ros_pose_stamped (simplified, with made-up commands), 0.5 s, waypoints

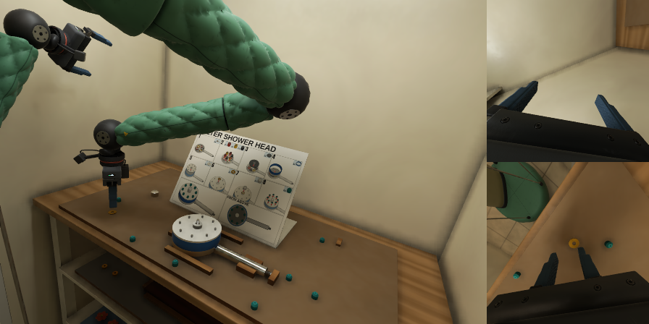R 505 -152 65, 0 0 -100, 92 38 0, 39. L 665 -44 473, 93 -31 -22, 0 58 -82, 110. Base. Camera -244 -488 486, 95 -6 -32, -2 -99 12
right_pose: {position: {x: 0.5052, y: -0.1521, z: 0.0645}, orientation: {x: -0.556, y: -0.831, z: 0.001, w: 0.002}}
right_gripper: {position: 0.0387}
left_pose: {position: {x: 0.6653, y: -0.0437, z: 0.4728}, orientation: {x: -0.258, y: 0.736, z: -0.381, w: 0.496}}
left_gripper: {position: 0.1100}
base: {forward: 0.0000, left: 0.0000, turn_left: 0.000}

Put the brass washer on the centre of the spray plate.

right_pose: {position: {x: 0.5125, y: -0.1436, z: 0.0486}, orientation: {x: -0.556, y: -0.831, z: -0.002, w: -0.001}}
left_pose: {position: {x: 0.6655, y: -0.0443, z: 0.4729}, orientation: {x: -0.258, y: 0.736, z: -0.381, w: 0.496}}
base: {forward: 0.0000, left: 0.0001, turn_left: 0.000}
